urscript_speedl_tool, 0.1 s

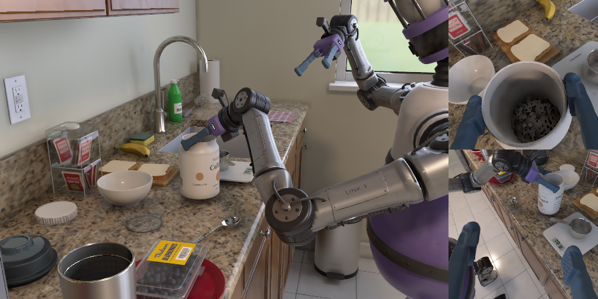R 264 181 1359, -57 54 -62, -55 30 78, 100. L -68 353 1179, -64 57 51, 62 0 78, 95. Camera 1438, 0 31 95, 100 1 0

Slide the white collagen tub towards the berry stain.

speedl(in_tool([0.000, 0.000, 0.000, 0.00, 0.00, 0.00]), a=5) # right
rq_move(0) # right
speedl(in_tool([-0.088, -0.013, -0.119, 0.00, 0.00, 0.00]), a=5) # left
rq_move(39) # left
